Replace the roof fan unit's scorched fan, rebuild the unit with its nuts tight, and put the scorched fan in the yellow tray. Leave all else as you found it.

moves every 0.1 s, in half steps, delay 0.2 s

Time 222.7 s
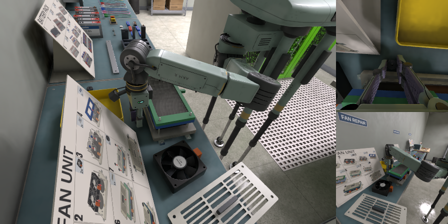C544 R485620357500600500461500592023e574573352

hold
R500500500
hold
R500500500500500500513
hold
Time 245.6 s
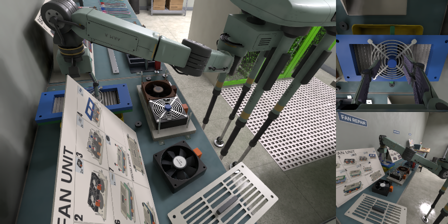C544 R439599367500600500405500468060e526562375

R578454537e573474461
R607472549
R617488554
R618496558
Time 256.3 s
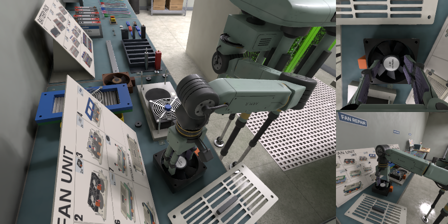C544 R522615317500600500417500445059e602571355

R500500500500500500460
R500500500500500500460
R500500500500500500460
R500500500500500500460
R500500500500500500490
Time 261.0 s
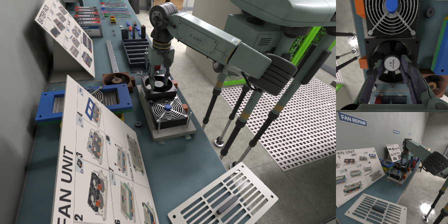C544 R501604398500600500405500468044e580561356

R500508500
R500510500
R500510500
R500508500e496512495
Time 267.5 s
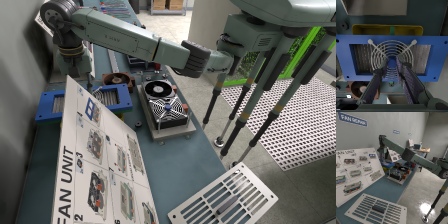C544 R439600367500600500406500467022e525564375

R511484507
R526464515
R557462527
R590476542
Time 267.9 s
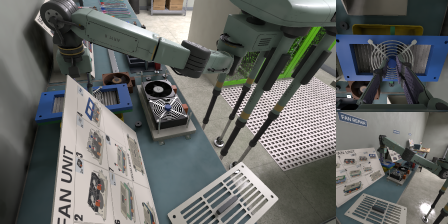C544 R440598368500600500406500467021e528562374

R612490551
R618496556
R618500558e599494461
R618500556e593498469
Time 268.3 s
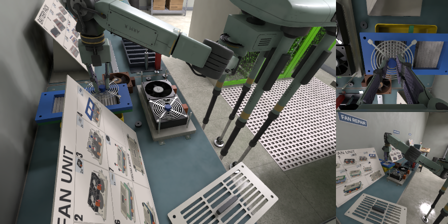C544 R458593377499600499406499467021e548557364

R618500556e591498476
R616500557e589496483
R608506553e582500488
R597514546e570506489
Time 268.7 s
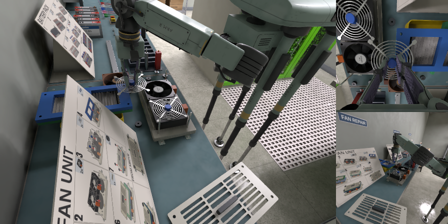C544 R482593388499600499406499467021e567557359

R573526535
R548534524501502497500
R525532513
R508522504
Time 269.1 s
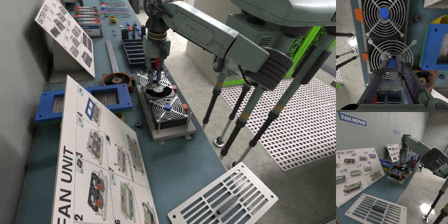C544 R500597396499600500406499467021e579558357

R501512502
R500506500
R500502500
hold
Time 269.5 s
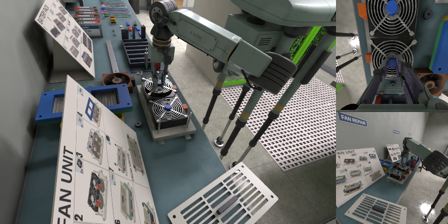C544 R501601398500600500405500467021e579560356

hold
R500502500
R500506500
R500510500
R500510500
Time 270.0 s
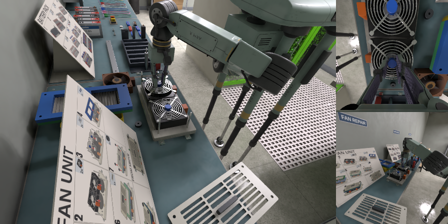C544 R501602397500600500405500468021e580560356

R500512500
R502512499
R502512499
R500510500
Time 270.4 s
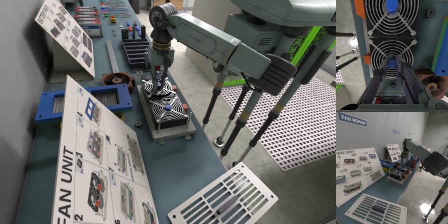C544 R502604398500600500405500468021e580561356

R500508500
R500506500
R500502500
hold
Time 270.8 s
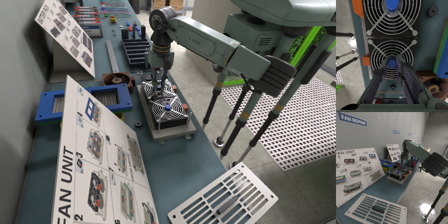C544 R502606397500600500405500467021e580562356

hold
R500502500500500500521
hold
hold
hold
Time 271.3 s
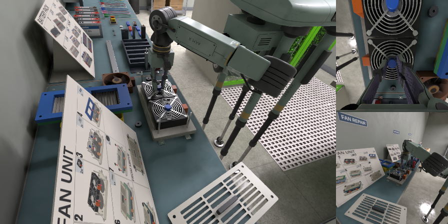C544 R502606397500600500405500467029e580562356

hold
hold
R497486499
R494452496
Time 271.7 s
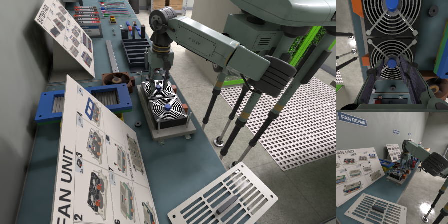C544 R502606397500600500405500467043e580562356

R479428486
R445430468
R412450451e430484512
R389476440e411500511
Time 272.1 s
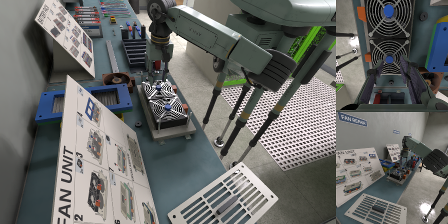C544 R497595394500600500405500467043e576556358

R381494438
R375502440
R374504443
R372504445
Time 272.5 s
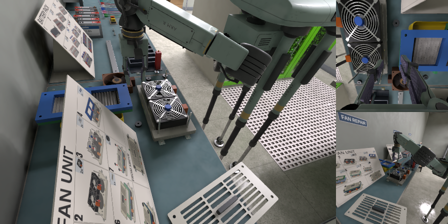C544 R473591382501600501405501468043e557557361

R379506447
R387512451
R406522459
R431536470
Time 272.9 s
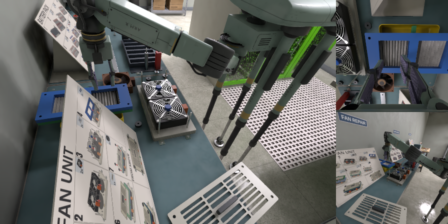C544 R449592372501600501405502467043e534559370

R458540480
R482534489
R494522496
R499510498
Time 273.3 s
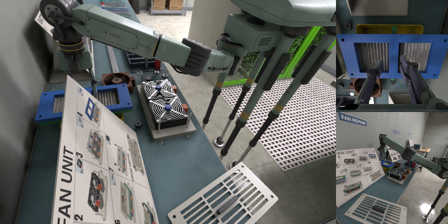C544 R439599368501600501405501468043e525563375

R500504500
R500502500
hold
hold
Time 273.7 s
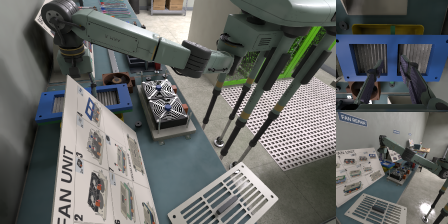C544 R439600368500600500405500467043e526564374

R500502500
R498506501
R498510501
R498510501
R500510500
R500512500
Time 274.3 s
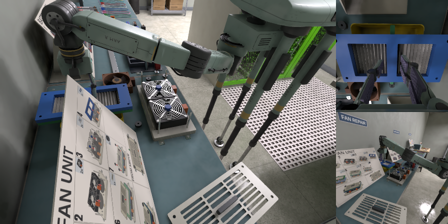C544 R439602368500600500405500467043e526564374

R500512500
R498512501500498500500
R498510501
R500510500
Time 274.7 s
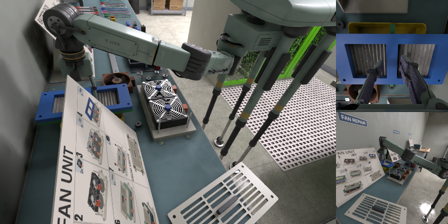C544 R439604368500600500405500467043e526565373

R500508500
hold
hold
hold
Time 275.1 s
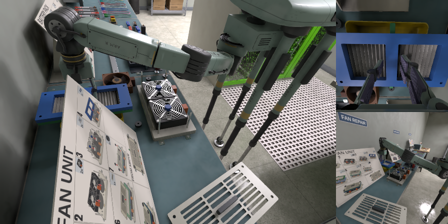C544 R439606368500600500406500467043e526566373

R500500500500500500460
R502500499500500500460
R502500499500500500460
R500500500500500500464
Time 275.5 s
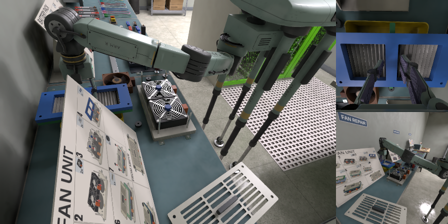C544 R439606368500600500406500467036e526566373

hold
hold
hold
hold
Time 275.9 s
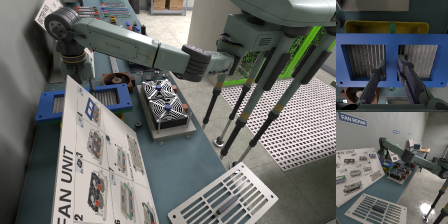C544 R439606368500600500406500467028e526566373

R503490501500506500500
R505468503500516500500
R520444504500528500500
R546430510500544500500
